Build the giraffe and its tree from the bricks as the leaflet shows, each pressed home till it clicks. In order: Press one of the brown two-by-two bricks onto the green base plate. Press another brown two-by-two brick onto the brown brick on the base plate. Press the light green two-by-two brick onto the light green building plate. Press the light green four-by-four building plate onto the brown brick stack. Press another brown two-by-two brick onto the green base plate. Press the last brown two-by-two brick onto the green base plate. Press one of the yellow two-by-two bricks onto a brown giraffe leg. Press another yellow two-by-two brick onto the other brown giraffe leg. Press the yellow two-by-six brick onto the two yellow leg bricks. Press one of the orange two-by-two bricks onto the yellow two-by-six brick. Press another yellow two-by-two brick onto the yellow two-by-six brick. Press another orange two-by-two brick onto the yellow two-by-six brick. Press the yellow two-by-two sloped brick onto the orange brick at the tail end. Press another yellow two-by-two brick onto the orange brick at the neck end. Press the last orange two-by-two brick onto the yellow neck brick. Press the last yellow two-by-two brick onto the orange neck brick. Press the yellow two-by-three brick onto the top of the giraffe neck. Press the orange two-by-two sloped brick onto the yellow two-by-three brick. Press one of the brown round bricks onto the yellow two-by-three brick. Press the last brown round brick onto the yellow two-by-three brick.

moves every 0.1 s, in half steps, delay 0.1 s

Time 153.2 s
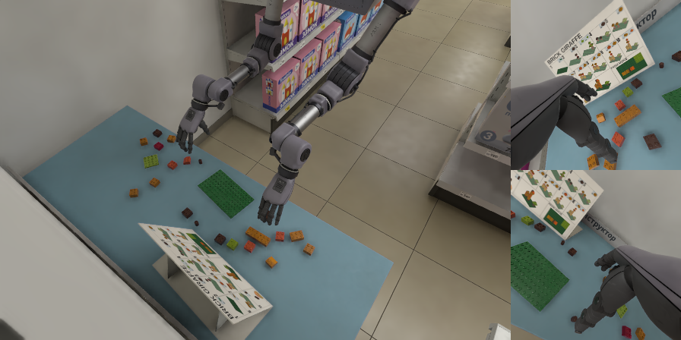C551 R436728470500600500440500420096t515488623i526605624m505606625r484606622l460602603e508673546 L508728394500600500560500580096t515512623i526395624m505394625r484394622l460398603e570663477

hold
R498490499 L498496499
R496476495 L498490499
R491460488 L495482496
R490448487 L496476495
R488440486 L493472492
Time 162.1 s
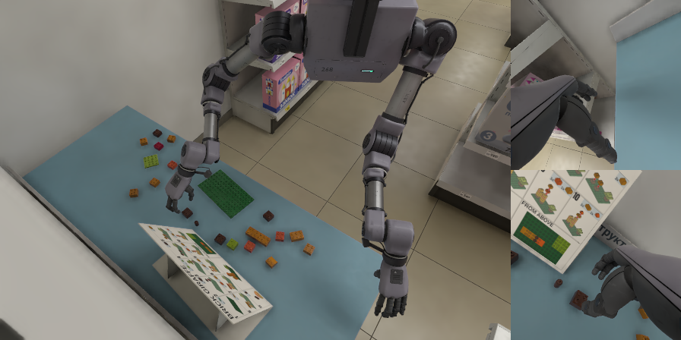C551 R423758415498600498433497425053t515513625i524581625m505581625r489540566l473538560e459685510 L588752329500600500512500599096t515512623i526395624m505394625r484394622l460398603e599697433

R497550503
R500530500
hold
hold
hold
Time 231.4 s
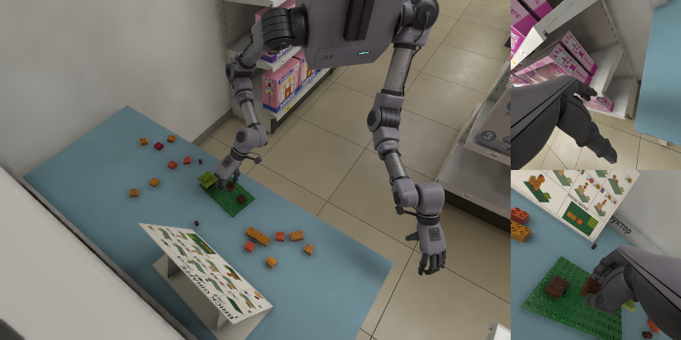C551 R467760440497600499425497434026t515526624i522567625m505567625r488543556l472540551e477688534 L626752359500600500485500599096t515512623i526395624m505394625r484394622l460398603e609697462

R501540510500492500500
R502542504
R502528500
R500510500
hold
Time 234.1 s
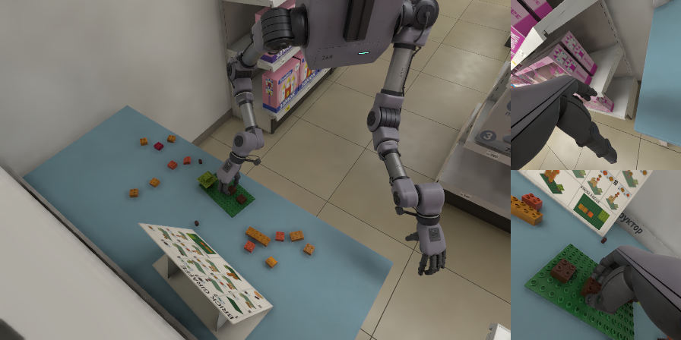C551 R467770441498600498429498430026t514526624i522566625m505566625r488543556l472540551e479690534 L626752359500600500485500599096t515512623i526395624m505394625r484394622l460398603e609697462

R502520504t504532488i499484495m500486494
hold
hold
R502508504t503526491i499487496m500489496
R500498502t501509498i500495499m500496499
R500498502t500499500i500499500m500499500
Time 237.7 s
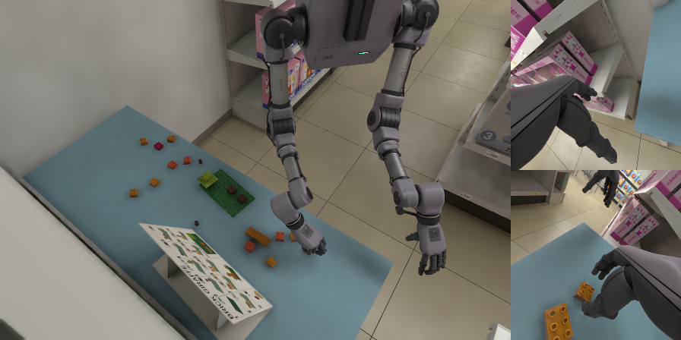C551 R542765375502600498583497444053t515513624i524581625m505580625r489540566l473538559e519708466 L626752359500600500485500599096t515512623i526395624m505394625r484394622l460398603e609697462

hold
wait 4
R500516500t500504500i500497500m500497500
R502532500t500508500i499493500m500494500
R502542500t500510500i499490500m500490500
R502538500t500511500i499489500m500489500
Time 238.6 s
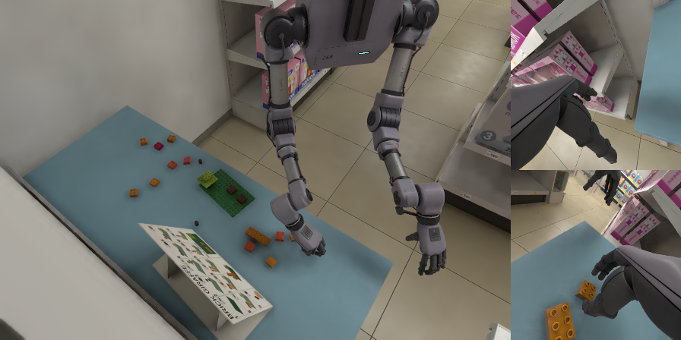C551 R542769375502600499583497444044t515518624i523576625m505576625r489540566l473538559e519708466 L626752359500600500485500599096t515512623i526395624m505394625r484394622l460398603e609697462

R500524502t500510500i499489500m500489500
Rt500508500i500495500m500496500
Rt500504499i500497499m500498499
Rt502521493i499489496m500490496r500501498l500500498
Rt504536485i498481493m500482492r500500497
Rt505540482i498478492m500480491l500500497
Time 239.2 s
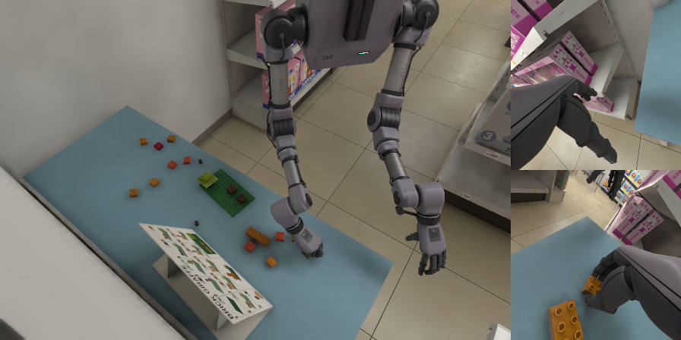C551 R542773375502600498583497444026t515527624i522567625m505567625r489540564l473538558e519708465 L626752359500600500485500599096t515512623i526395624m505394625r484394622l460398603e609697462

R500500500t505540481i498477492m500479491r500500497
Rr500500497l500500498
Rl500500498
Rt505537483i498478492r500500497l500500498
Rt505534485i498479493m500481492l500501498
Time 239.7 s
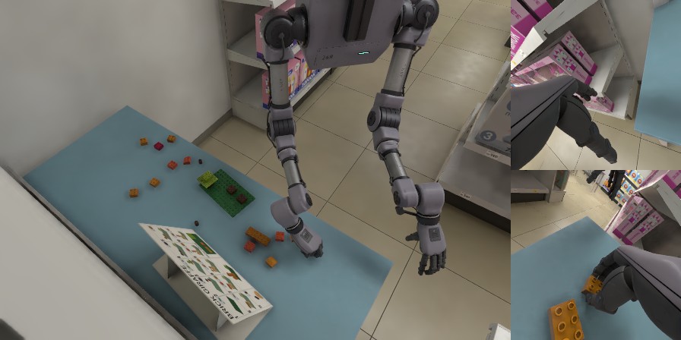C551 R542773375502600498583497444025t515527624i522567625m505567625r489540560l473538554e519708465 L626752359500600500485500599096t515512623i526395624m505394625r484394622l460398603e609697462

Rt504532487i498481494m500482493r500501497l500501498
Rt504530489i499482495m500484494l500501498
Rt504529489i499483495m500485494r500501498l500501498
R500498500t504527490i499484495r500501499
R500482500t503525492i499485496m500486495r500501499l500501499
R498464500i499486496m500487495r500501499
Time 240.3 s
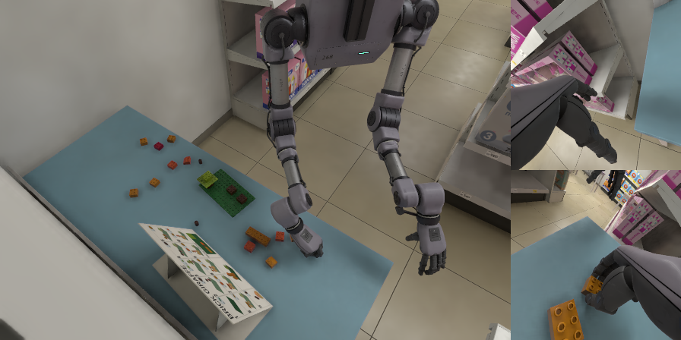C551 R542773375502600498583497444026t515526624i522567625m505567625r488542557l472540551e519708466 L626752359500600500485500599096t515512623i526395624m505394625r484394622l460398603e609697462

R495456505500496500500t503525492r500501499
R484464514500492500500t503525492
R467476528500480500500
R447488543500468500500t503528490i499485495m500487495
R423494562502456500500t504531489i499484495m500485494
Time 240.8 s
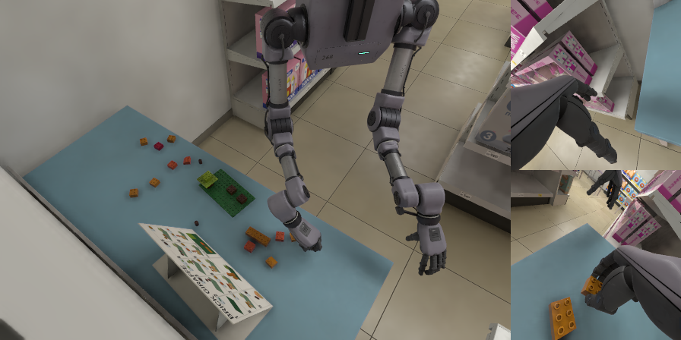C551 R538764379502600498588497452026t515526624i522567626m505567625r488543556l472540551e512709469 L626752359500600500485500599096t515512623i526395624m505394625r484394622l460398603e609697462

R408494576502446500500t504531488i499483494
R401494582502442500500t504532488m500484494
R397494585500438498500
R397494585502438498500
R398494587502438500500
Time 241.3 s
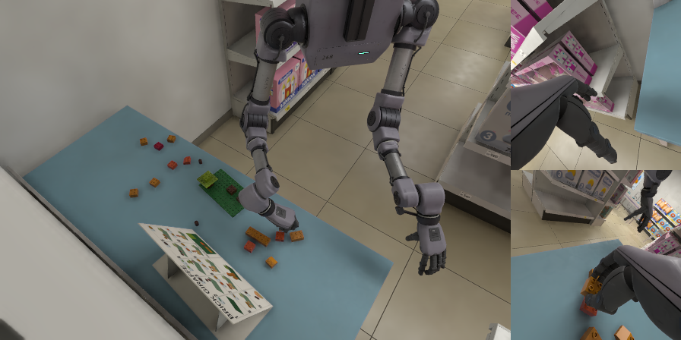C551 R514762399503600499600497499026t515526624i522566625m505566625r488543556l472540551e485705476 L626752359500600500485500599096t515512623i526395624m505394625r484394622l460398603e609697462

R397494585502438500500t504530489i499485495m500486494
R399496585502438500500
R401494582502440500500t504529490i499486496m500487495
R407494580502444500500
R421498566502454500500
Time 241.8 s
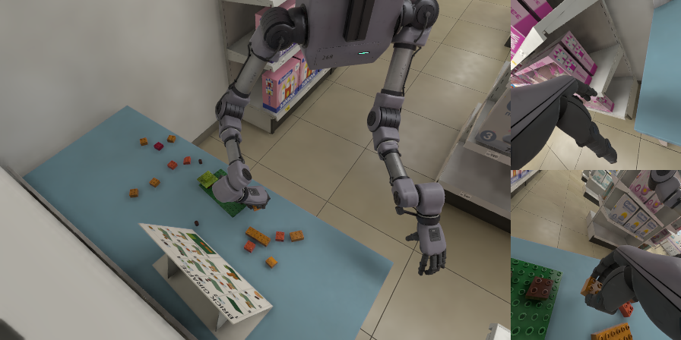C551 R489761420502600501586498550026t515526624i522566625m505566625r488543556l472540551e465695483 L626752359500600500485500599096t515512623i526395624m505394625r484394622l460398603e609697462

R442504549502464500500t503527491
R465514528500478500500m500488495
R482522514500488500500
R493518505i499486496
hold
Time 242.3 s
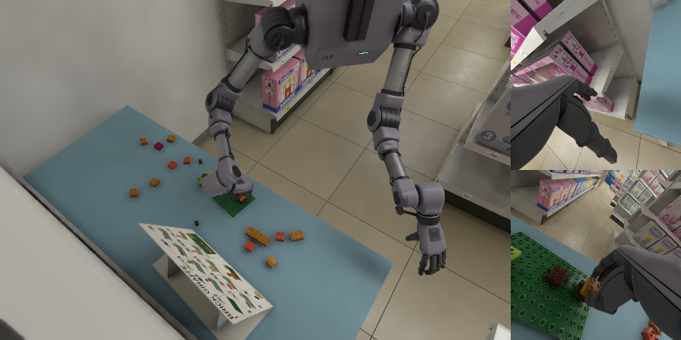C551 R477764430503600501572497569026t515525624i522566625m505566625r488543556l472540551e463694486 L626752359500600500485500599096t515512623i526395624m505394625r484394622l460398603e609697462

hold
R500500500
hold
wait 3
R504500503500498500500
R507500505500494500500
